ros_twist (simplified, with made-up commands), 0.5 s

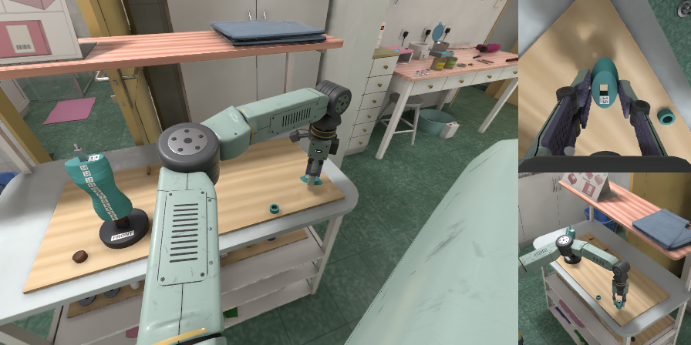R 501 -542 77, 3 1 -100, -49 87 0, 33. Base. Head -43 40. Camera 218 -58 543, 56 -52 -64, -68 -73 0

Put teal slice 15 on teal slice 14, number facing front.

twist: {linear: {x: 0.044, y: 0.068, z: 0.063}, angular: {x: 0.03, y: -0.09, z: -0.70}}
gripper: {position: 0.028}
cmd_vel: {linear: {x: 0.000, y: 0.000}, angular: {z: 0.000}}
head: {pan: 0.00, tilt: 0.00}
